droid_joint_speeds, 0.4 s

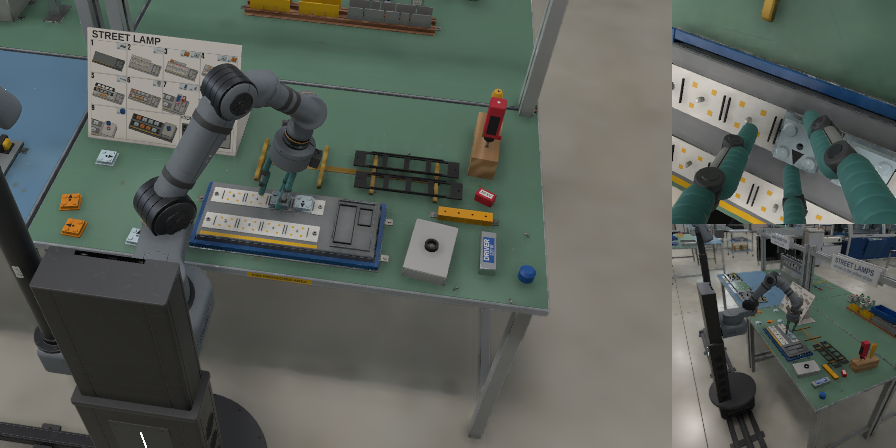R joints -6 51 31 104 -6 68 48, 470 -166 70, -2 27 -96, 87 -47 -15, 50. Torso joints 688. Base. Camera -782 -449 1453, 65 6 -76, 14 -99 3

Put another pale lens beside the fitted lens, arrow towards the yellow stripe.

[0.00, 0.00, 0.01, 0.00, 0.01, -0.02, 0.00, 0.50, 0.000, 0.000, 0.000, 0.000]
